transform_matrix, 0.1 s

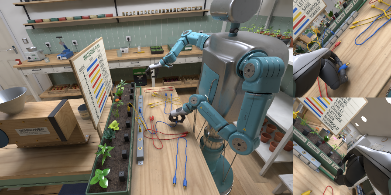R 444 -332 175, 36 0 -93, 93 0 36, 12, tips 17 28 106, 18 66 108, 6 44 74. L 305 47 11, -1 -1 -100, -97 22 1, 0, tips 17 -35 105, 19 -57 108, 6 -44 63. Base. Camera 479 717 652, 1 -84 -54, -100 3 -7
right matrix: -0.001 0.933 0.360 0.444 1.000 0.002 -0.003 -0.332 -0.004 0.360 -0.933 0.175; gripper: 0.012; thumb: 0.017 0.028 0.106; index: 0.018 0.066 0.108; middle: 0.006 0.044 0.074
left matrix: -0.223 -0.975 -0.008 0.305 -0.975 0.223 -0.012 0.047 0.014 0.005 -1.000 0.011; gripper: 0.000; thumb: 0.017 -0.035 0.105; index: 0.019 -0.057 0.108; middle: 0.006 -0.044 0.063
base: 0.000 0.000 0.000

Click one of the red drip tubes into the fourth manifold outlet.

right matrix: -0.001 0.933 0.360 0.444 1.000 0.002 -0.003 -0.332 -0.003 0.360 -0.933 0.175; thumb: 0.017 0.027 0.107
left matrix: -0.218 -0.976 0.000 0.304 -0.976 0.218 -0.016 0.033 0.015 -0.003 -1.000 0.005; thumb: 0.020 -0.052 0.096; index: 0.022 -0.040 0.096
